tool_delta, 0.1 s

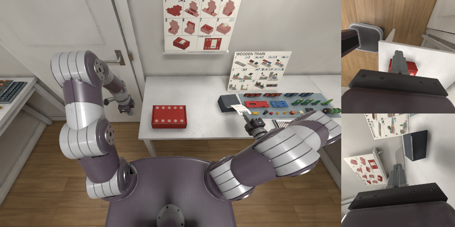R 448 649 408, -11 21 97, 2 98 -21, 0. L -244 652 417, 0 100 0, 0 0 100, 0. Base. Head 0 57. Camera 813, 0 84 54, 100 0 0

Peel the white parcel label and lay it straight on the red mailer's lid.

R500500501500500500499 L500501500 B449502499
